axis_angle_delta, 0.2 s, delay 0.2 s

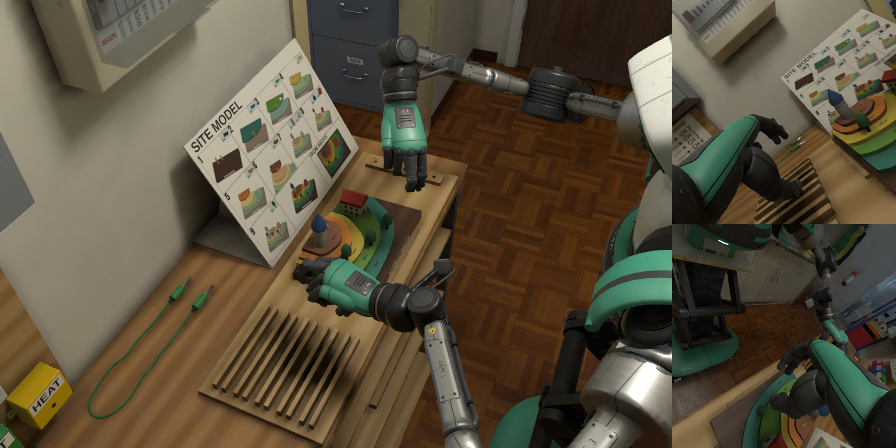R 487 -92 192, 0 3 -100, -51 86 3, 37, tips 15 21 125, 24 72 126, 6 73 125, -10 40 66, -22 40 59. L 537 174 128, 58 -8 -81, -80 13 -59, 66, tips 15 -7 124, 24 -87 126, 6 -87 125, -10 -41 66, -22 -39 60. Base. Camera 190 780 973, 33 -63 -70, -90 -43 -4

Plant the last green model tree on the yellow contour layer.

right position: -0.4 -0.6 -0.8; rotation: -0.17 0.97 0.17 0.6; gripper: 3.6; thumb: 0.0 0.0 0.0; index: 0.0 0.0 0.0; middle: 0.0 0.0 0.0; ring: 0.0 0.0 0.0; little: 0.0 0.0 0.0
left position: 0.0 0.0 0.0; gripper: 6.5; thumb: 0.0 -0.1 0.0; index: 0.0 0.0 0.0; middle: 0.0 0.0 0.0; ring: 0.0 0.0 -0.1; little: 0.0 0.0 0.0
base: 0.0 0.0 0.0
